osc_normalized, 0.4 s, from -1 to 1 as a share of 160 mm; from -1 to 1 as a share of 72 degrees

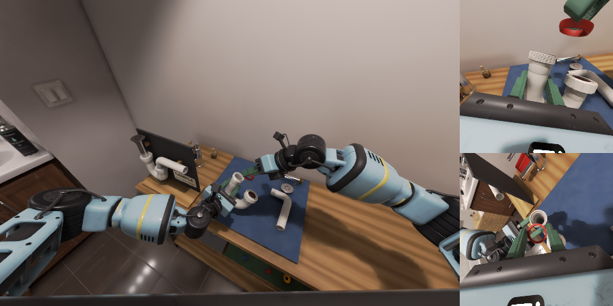R 471 -77 1053, 30 65 -70, 49 -74 -47, 39. L 492 -20 965, 82 -54 -20, -57 -76 -31, 35. Base. Camera 105 -1 1447, 77 -1 -64, -1 -100 0

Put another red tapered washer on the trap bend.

[0.145, 0.103, -0.073, 0.000, 0.000, 0.000, 0.37, 0.000, 0.000, 0.000, 0.000, 0.000, 0.000, 0.55, 0.000, 0.000, 0.000]
